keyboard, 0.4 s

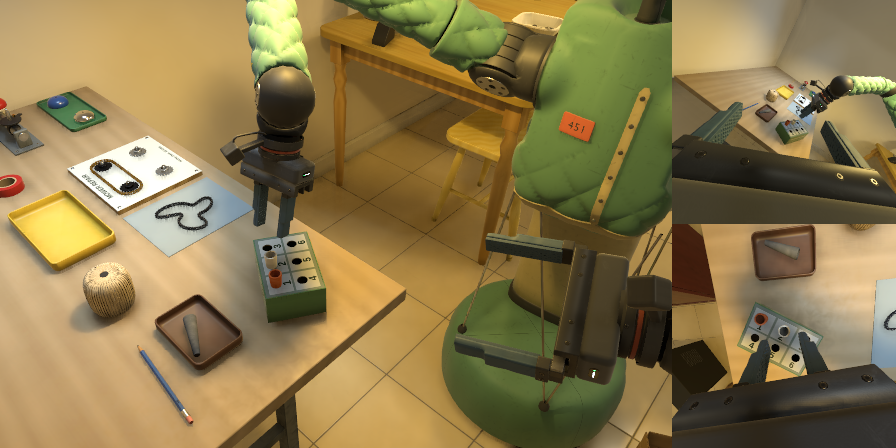R -104 556 687, -15 97 -21, -81 1 59, 40. L 147 390 375, -89 15 43, 38 -27 88, 110. Camera 699, 0 63 78, 100 0 0

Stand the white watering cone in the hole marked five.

R> f6
